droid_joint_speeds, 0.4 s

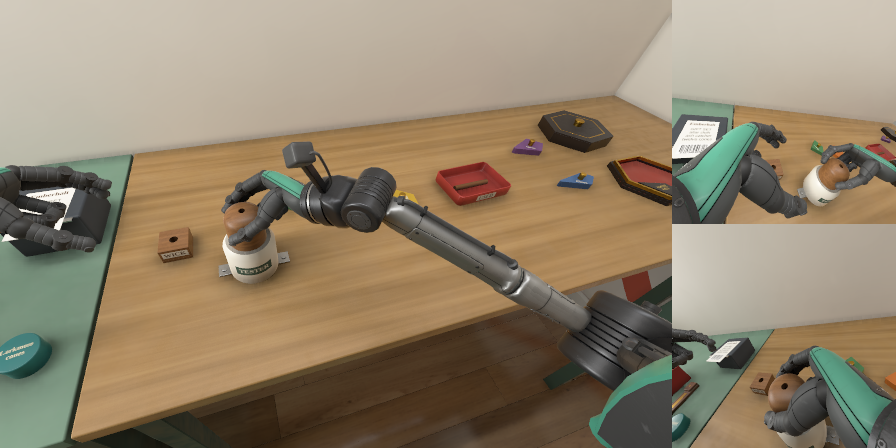R joints 35 39 -40 118 44 -45 71, 501 12 934, 1 81 -59, 100 1 4, 47, tips 17 10 125, 24 69 126, 6 74 126, -11 43 57, -22 41 52. L joints 90 86 -90 122 111 -22 39, 487 174 1002, 1 -83 -56, -100 -1 0, 85, tips 15 3 124, 24 -96 125, 6 -97 125, -10 -40 66, -22 -39 59. Torso joints 232. Base. Head -17 39. Camera 142 -25 1283, 65 -23 -73, -29 -96 4

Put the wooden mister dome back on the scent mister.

[0.02, 0.11, 0.07, 0.05, 0.14, -0.02, -0.03, 0.40, 0.001, -0.015, 0.000, 0.000, 0.021, 0.002, 0.000, 0.021, 0.002, 0.000, 0.000, 0.000, 0.000, 0.000, 0.000, 0.00, 0.00, 0.00, 0.00, -0.01, 0.00, 0.01, 0.12, 0.000, 0.000, 0.000, 0.000, 0.000, 0.000, 0.000, 0.000, 0.000, 0.000, 0.000, 0.000, 0.000, 0.000, 0.000, 0.000, 0.000, 0.000, 0.000, 0.00, 0.00]
